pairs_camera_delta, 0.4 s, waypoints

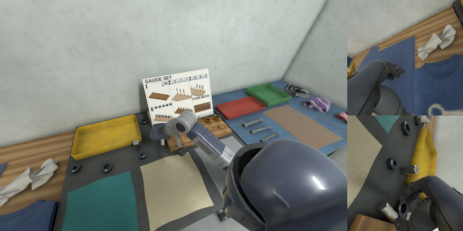R -61 117 676, 3 32 95, -99 12 -1, 33, tips 15 23 124, 23 70 125, 6 71 125, -10 40 66, -21 39 60. L -556 317 212, 0 75 66, 72 46 -52, 96, tips 15 12 123, 21 -106 124, 4 -106 125, -13 -107 122, -28 -104 102. Base. Head -34 41. Camera 601, 0 -75 -66

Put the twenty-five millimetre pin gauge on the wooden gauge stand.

R: position x=-2 y=+31 z=+27 rotation rx=+0.4 ry=+0.1 rz=+0.6 grip=+1 thumb thumb_x=+0 thumb_y=+0 thumb_z=+0 middle middle_x=+0 middle_y=+0 middle_z=+0 ring ring_x=+0 ring_y=+0 ring_z=+0 little little_x=+0 little_y=+1 little_z=+0 | L: position x=+0 y=+0 z=+0 | base forward=+0 left=+0 turn_left=+0.0
